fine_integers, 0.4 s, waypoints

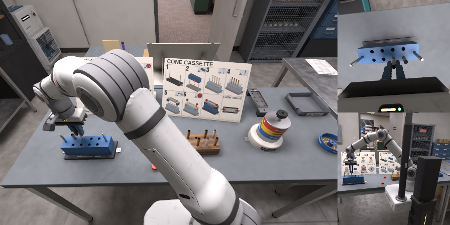R 430 492 125, 0 0 -100, 5 100 0, 10. Base. Camera 3 145 684, 68 -4 -73, -6 -100 0
43024,49191,12536,-735,-31379,38,1047,0,0,0

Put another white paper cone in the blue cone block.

42948,49132,10563,-736,-31386,21,850,-3,-1,-6
